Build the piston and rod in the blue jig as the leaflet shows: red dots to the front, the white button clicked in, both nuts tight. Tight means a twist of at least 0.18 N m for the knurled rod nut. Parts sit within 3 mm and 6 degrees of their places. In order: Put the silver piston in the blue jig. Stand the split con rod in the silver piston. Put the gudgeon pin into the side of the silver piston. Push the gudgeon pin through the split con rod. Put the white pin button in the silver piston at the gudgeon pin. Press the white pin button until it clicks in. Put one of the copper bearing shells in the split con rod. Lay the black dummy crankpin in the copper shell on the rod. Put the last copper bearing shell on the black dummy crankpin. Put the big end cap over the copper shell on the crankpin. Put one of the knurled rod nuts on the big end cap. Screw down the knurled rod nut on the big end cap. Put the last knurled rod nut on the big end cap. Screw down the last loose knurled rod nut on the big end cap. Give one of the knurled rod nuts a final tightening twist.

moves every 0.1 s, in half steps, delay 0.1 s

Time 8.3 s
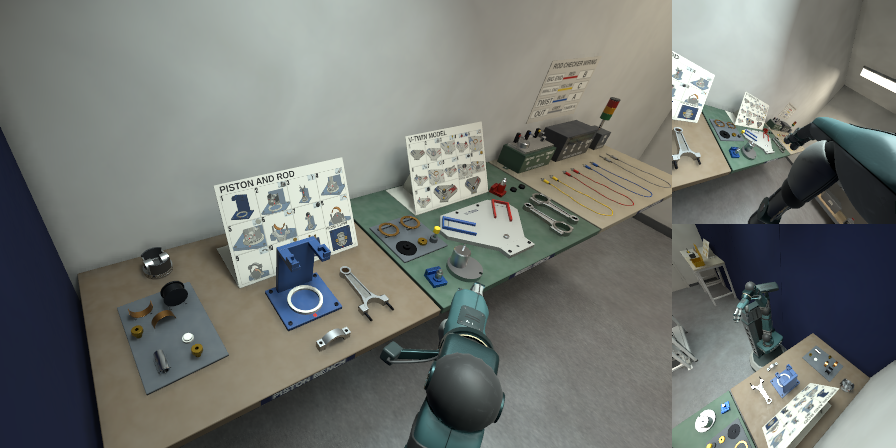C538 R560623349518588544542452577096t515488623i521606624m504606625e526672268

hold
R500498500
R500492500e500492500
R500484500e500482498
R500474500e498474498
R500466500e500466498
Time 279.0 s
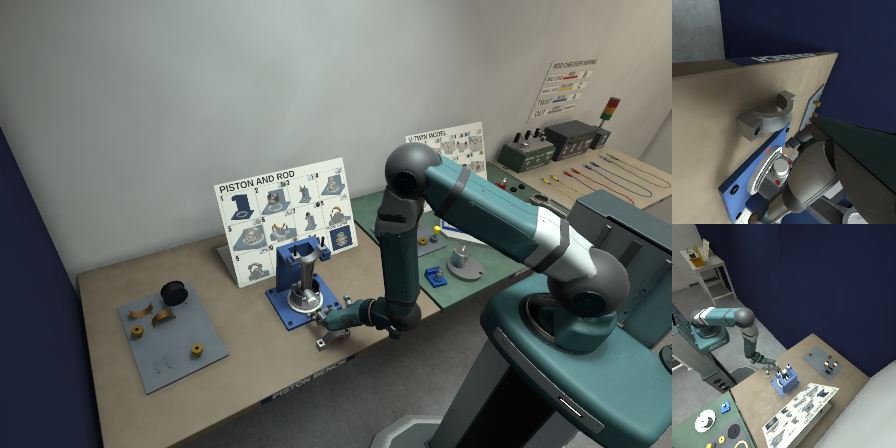C538 R514700418466545582413519454070t515488623i516601625m506544574e541580397

Rt500499500
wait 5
R500486502494504502500t500505501i499499500
R500472502488508503500t500516501i499489500
R500458504484510503500t500515500
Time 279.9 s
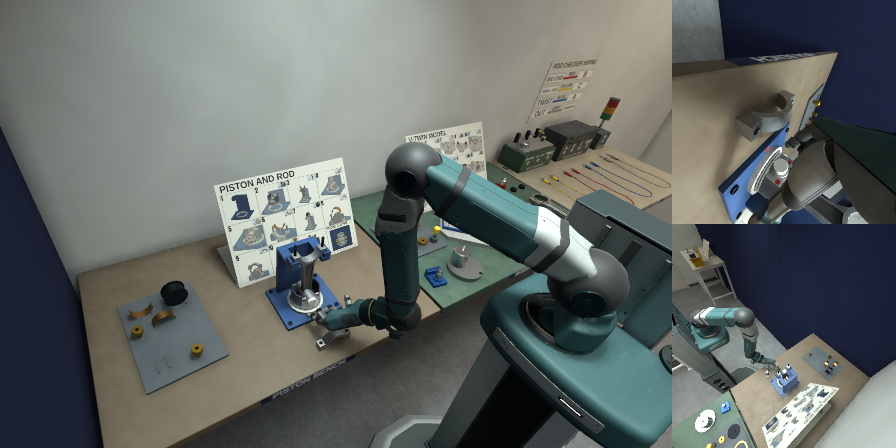C538 R514698419467547582412517455065t515491624i515598626m506544574e543576397

R500450504482512503500t500512495i500493497
R500446506478514504500t500510489i500492487
R500446506478516504500t500511484i501489482
R500446506478516504500t501511487i502490486
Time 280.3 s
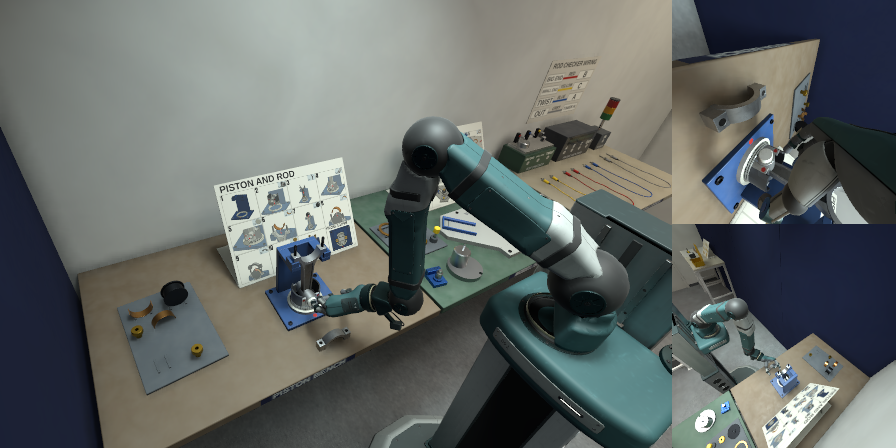C538 R514688419473558577408508461038t516510617i515583618m506544574e549562395

R500444506478516504500t501511493i502490494
R497444508478516504500t500502499i500500501
R499446508478516504500t500504499i500496500
R499446508480516504500
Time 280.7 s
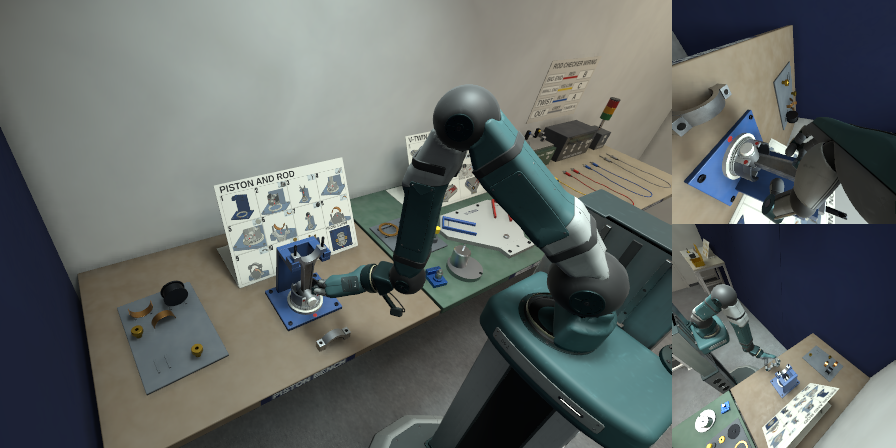C538 R514677420480569569404500472025t516520607i516575609m506544574e559548391

R499446508480516504500
R500446506480518504500t500499500i500497499
R499446508478518504500t500503499i501494498m500500498
R499446508480518504500t500498500i500498499m499500500
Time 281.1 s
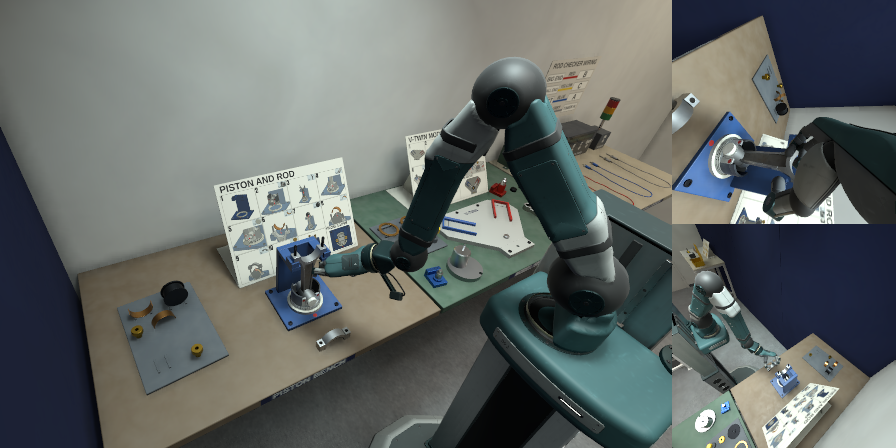C538 R514666421485578560401493485020t516522606i517570608m506544574e570537386

R499446508480518504500t501501500i500502500m500500501
R499448508480518504500m500500501
R500450506482516505500
R500456506484514503500
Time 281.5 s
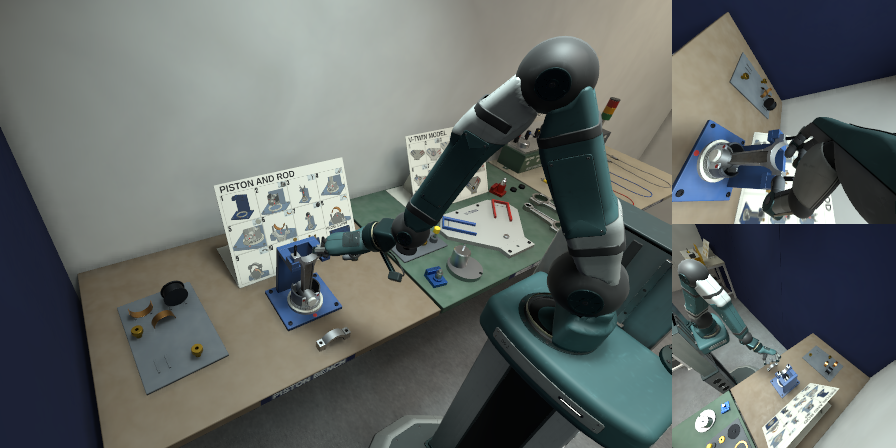C538 R515655422490586549401489499019t517523606i517570607m506544574e581530381

R500464506488512503500
R500480504492508501500
hold
hold
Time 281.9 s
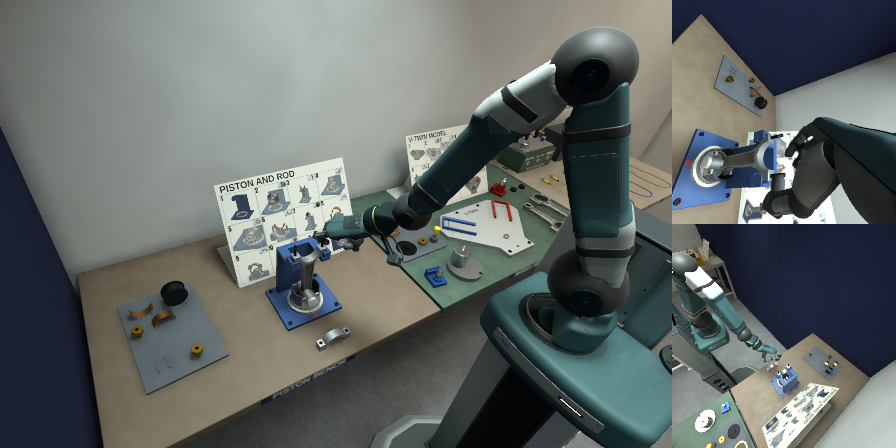C538 R515649423492590543401488508019t517523606i517570607m506544574e586527379

hold
hold
hold
B505500500
B513500500
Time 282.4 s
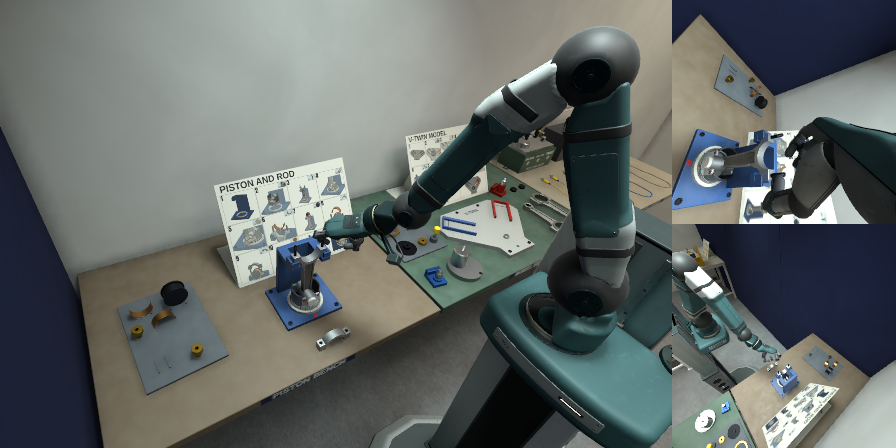C538 R515649423492590543401488508019t517523606i517570607m506544574e585527379

B523500500
B532500500
B540500500
B548500500
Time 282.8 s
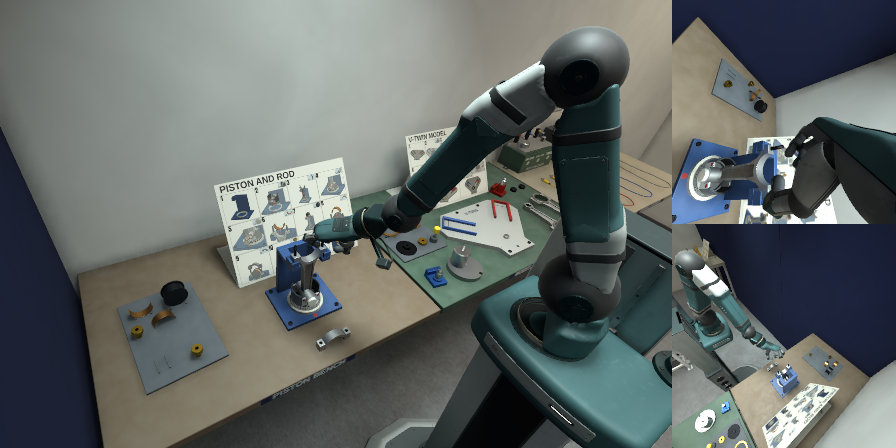C538 R505649417492590543401488508019t517523606i517570607m506544574e574527372

R498500500 B555500501
B561500501
B565500500
B568500500
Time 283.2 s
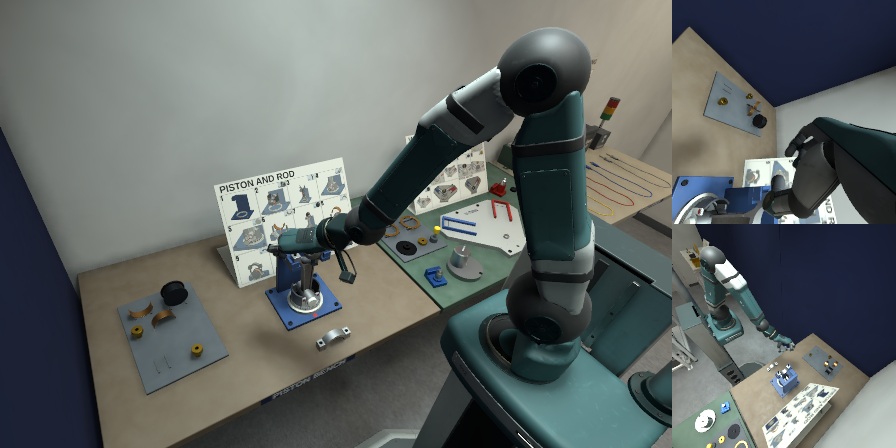C538 R485649404492590543401488507019t517523606i517570607m506544574e553527359

B570500500
B571500500
B571500500
B569500500
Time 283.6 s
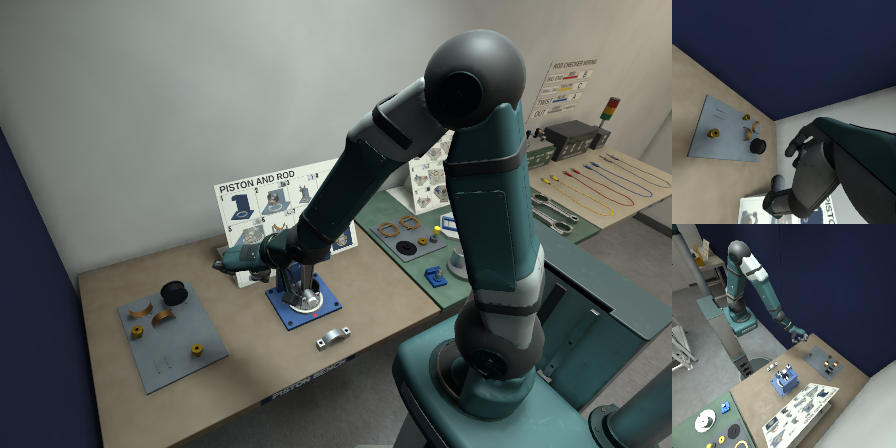C538 R460649389492590543401488507019t517523606i517570607m506544574e528527343

B566500500
B561500500
B555500500
B548500500
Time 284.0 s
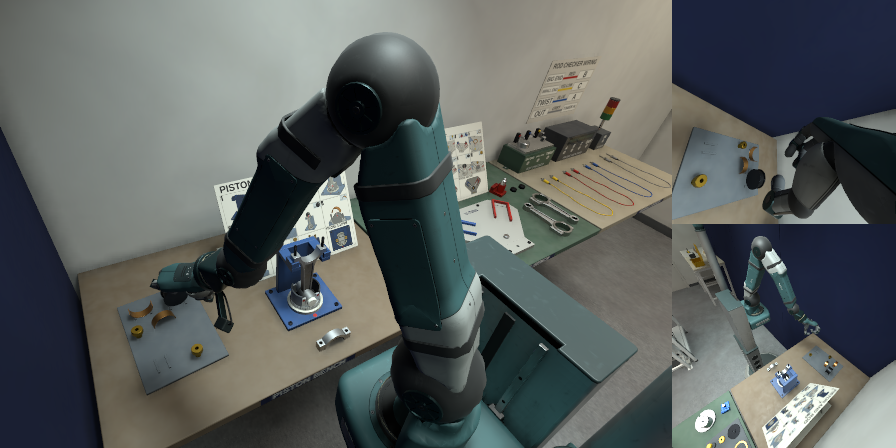C538 R436649374492590543401488507019t517523606i517570607m506544574e505527329

B541500501
B532500501
B523500500
B514500500
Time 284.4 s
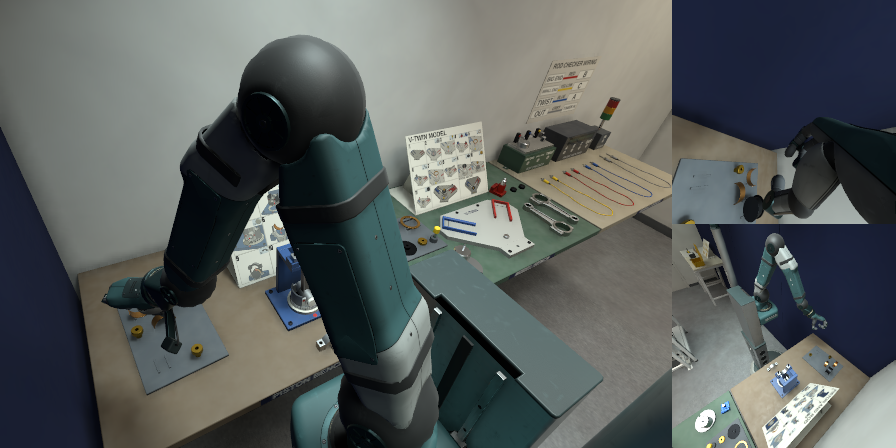C538 R422649366492590543401488507019t517523606i517570607m506544574e493527322

hold
hold
hold
hold
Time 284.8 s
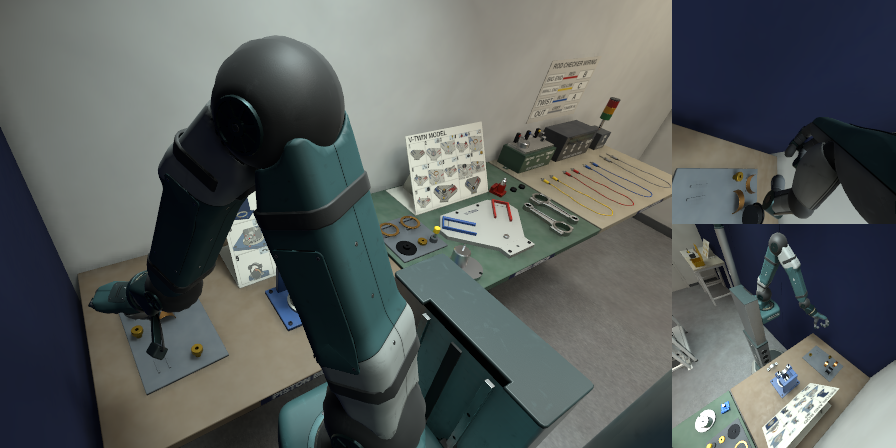C538 R421649365492590543401488507019t517523606i517570607m506544574e492527321

hold
R491516517494508502500
R483534535488516503500
R472548550482524505500
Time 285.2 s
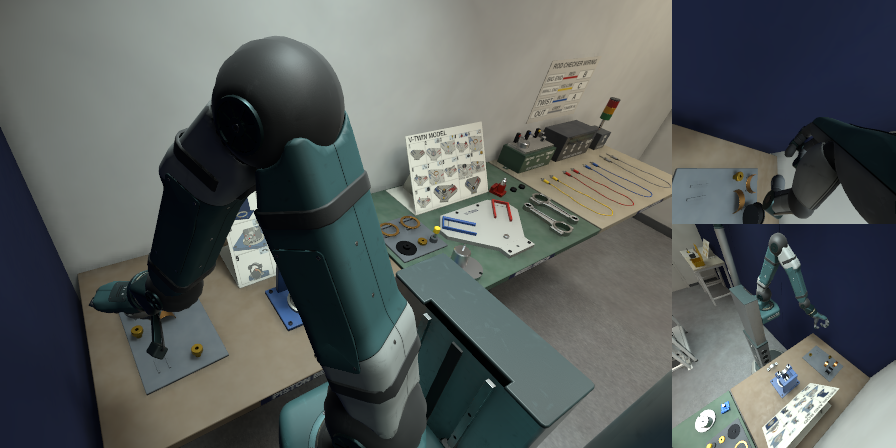C538 R420651367493591541401487512019t517523606i517570607m506544574e488530324

R467554558477528506500
R469556562477530506500
R469556564479530506500
R469556564479530508500
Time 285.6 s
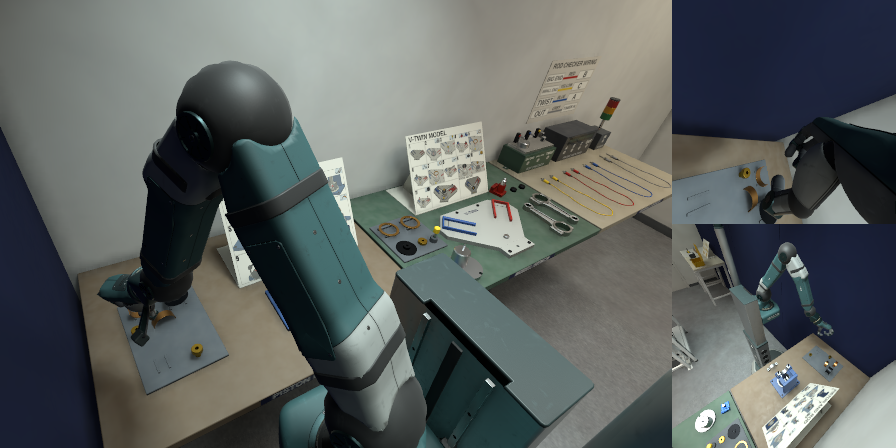C538 R413663378496596527407487533019t517523606i517570607m506544574e477540335

R467554564479530508500
R469552566479530508500
R469550566479530508500
R469550566479530508500
